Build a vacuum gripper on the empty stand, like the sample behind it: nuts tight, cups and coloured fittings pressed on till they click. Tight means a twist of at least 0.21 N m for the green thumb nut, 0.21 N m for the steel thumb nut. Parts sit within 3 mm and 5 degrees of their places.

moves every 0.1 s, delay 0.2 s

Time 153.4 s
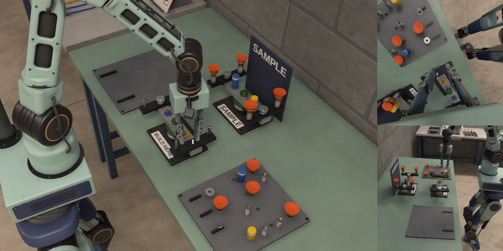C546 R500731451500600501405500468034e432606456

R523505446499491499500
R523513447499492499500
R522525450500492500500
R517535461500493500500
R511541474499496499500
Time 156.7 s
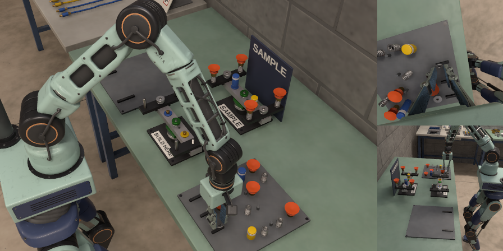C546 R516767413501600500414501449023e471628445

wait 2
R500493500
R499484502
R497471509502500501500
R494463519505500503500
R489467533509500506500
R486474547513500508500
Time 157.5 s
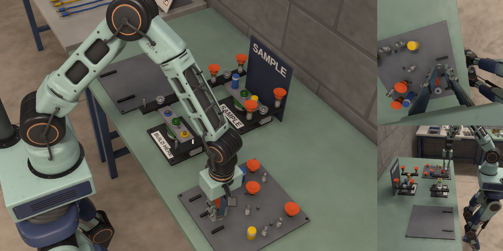C546 R514753419499600505414501449023e464622447

R485479553514500509500
R484481554515500509500
R484481554515499509500
R484482554515499509500
R485483551514500508500e498500504
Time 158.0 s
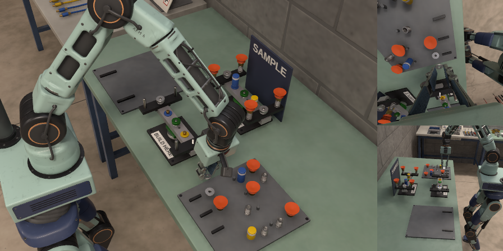C546 R506743445484595528414501449023e457617448

R486484546513500508500
R487486540512500507500
R491491532510500505500
R493499524507500504500
R495507516505500503500
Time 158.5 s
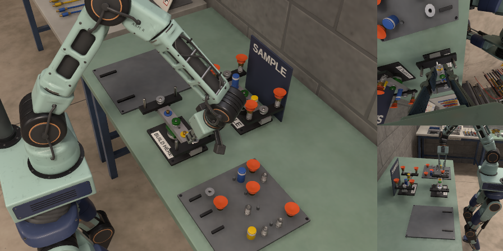C546 R499735470472583548414501449023e456616449

R498511508
R499512502
R500508500
R500504500
R500502500
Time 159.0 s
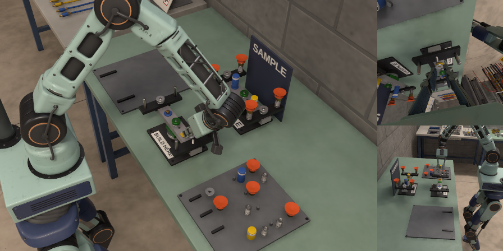C546 R498740473470581551414501449023e460619450

hold
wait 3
R502501499499500500500
R504502498498500499500
R503503498498500499500
R501503499
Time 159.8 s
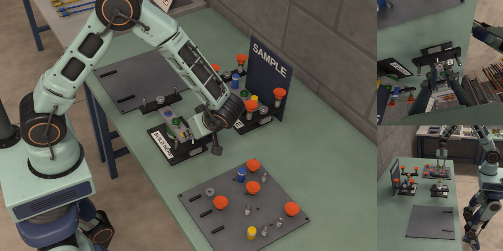C546 R499741472471582550414501449023e460620450

R500506500
R500509500
R500510500
R500510500
hold
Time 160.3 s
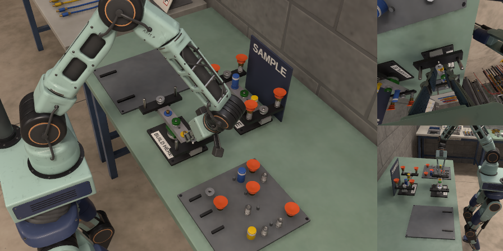C546 R499744472471582549414500449023e462621451

hold
hold
R500500500500500500510
hold
hold
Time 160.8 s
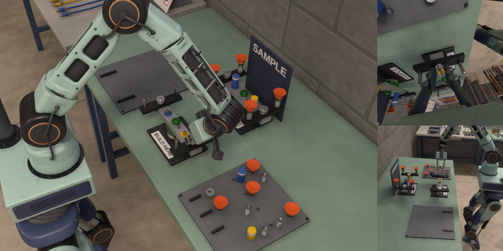C546 R499746472471582549414500449023e463622451

hold
R499497500
R500491499
R502489494498497496507
R506493485495492492500
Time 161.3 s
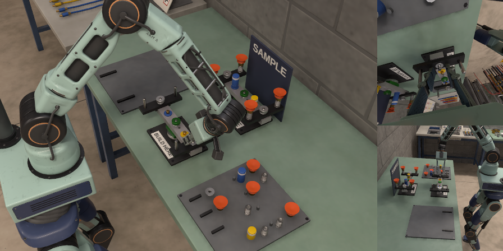C546 R499744472471582549414500449033e462621451

R510500474492486487500
R514507463488480482500
R516511456485475480500
R517511455483474481500
R516512459484476484500
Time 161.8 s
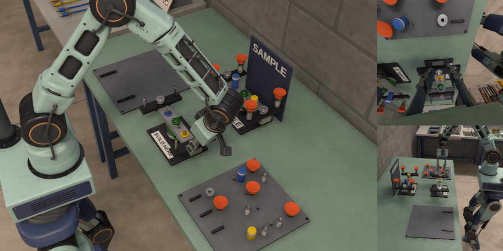C546 R505745456484595526435510425040e455616450

R514514466485479487500
R510519475488485492500
R505524486493491496500
R502524494497496498500
R500517498
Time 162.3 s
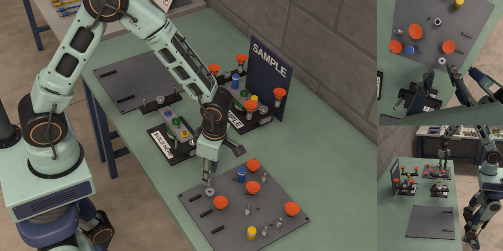C546 R511754440500600501465501406040e457618452

R500511499
R500506500
R500503501
R500501501
hold
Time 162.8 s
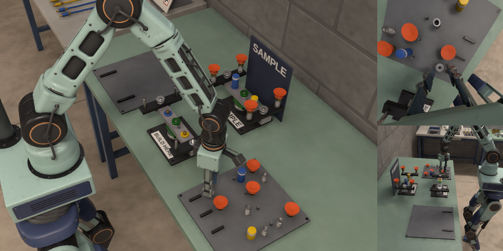C546 R512760439501600500466500406040e460620453

hold
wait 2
R499505500
R499510500
R500513500
R500513500
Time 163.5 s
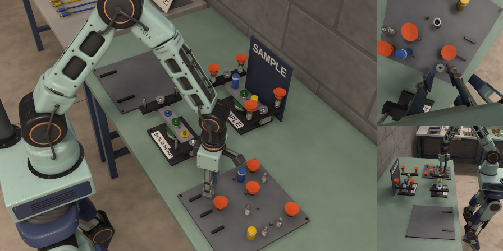C546 R511762439501600500466500406040e461621453

R500510501
R500507500
R500504500
hold
hold
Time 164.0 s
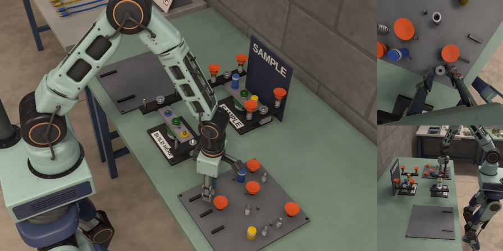C546 R511767439501600500466500406040e465624453

R500500500500500500486
hold
hold
hold
hold
hold
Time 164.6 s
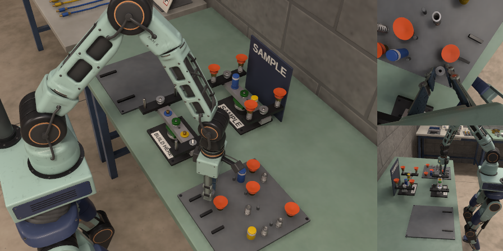C546 R511767439501600500466500406029e465624453

R500491500500500500497
R499481501500497500500
R498472504500486500500
R497466508500475500500e475481499
R495472511500466500500
R494481514499458500500
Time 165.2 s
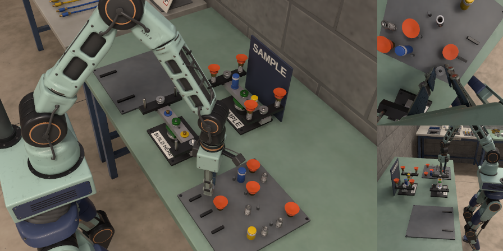C546 R511756441501600500486501401029e456617452

R495488514499456501500
R496490514500457501500
R495491514500457500500
R494491514500455500500
R494491515500456501500
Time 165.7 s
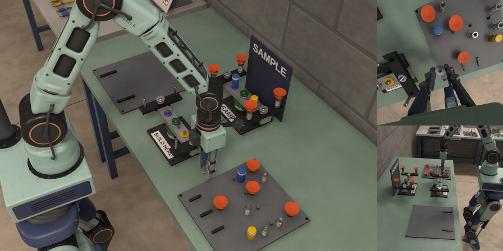C546 R508749448501600500557499418029e449612448

R494491514500457501500
R495490514501456501500
R495490515501455501500
R495491515500456500500
R495491514500457500500
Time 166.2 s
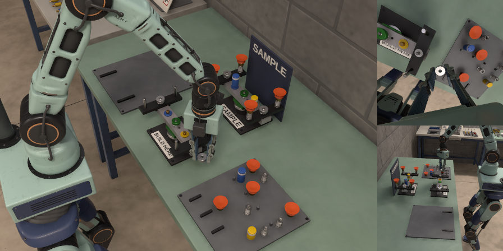C546 R505743456500600500599500489029e445609444

R494491514500456501500
R495490514500456500500
R495490515501455500500
R494491514501456501500
R495491514500457501500
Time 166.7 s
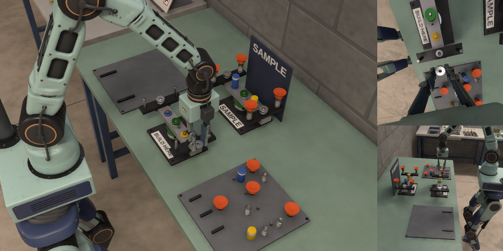C546 R501738465501600500568500574029e441607442

R495492514500457500500
R495498512500463500500
R496506509500472501500
R498512505501485501500
R500512502
